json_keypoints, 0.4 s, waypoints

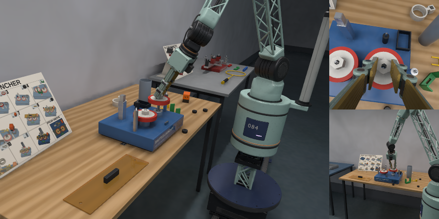R 526 -442 188, 1 -47 -88, -100 -1 0, 32. Base. Camera 1625 92 570, -85 -39 -36, -45 89 9
{"arm": {"points": [525.3, -385.1, 293.5, 552.3, -441.2, 187.7, 500.1, -441.9, 187.6]}, "base": [0.0, 0.0, 0.000]}

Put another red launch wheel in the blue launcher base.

{"arm": {"points": [525.4, -385.6, 282.9, 536.5, -441.9, 177.0, 516.1, -442.2, 177.0]}, "base": [-0.1, 0.0, 0.000]}
